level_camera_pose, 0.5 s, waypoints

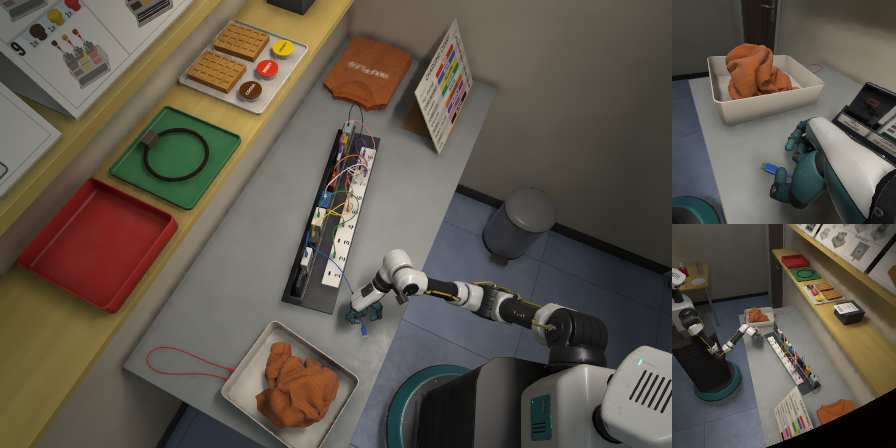R 114 1290 322, 9 89 -44, -98 0 -19, 15, tips 17 26 106, 17 69 107, 6 44 74, -9 41 66, -21 40 59. Base. Camera 1352, 2 89 45, 100 -2 0
R529823330509589456402500481015t500500500i500500500m500500500r500500500l500500500 B500500500

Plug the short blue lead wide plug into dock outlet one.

R529839327509589455402500479016t501500500i500499500m499500500
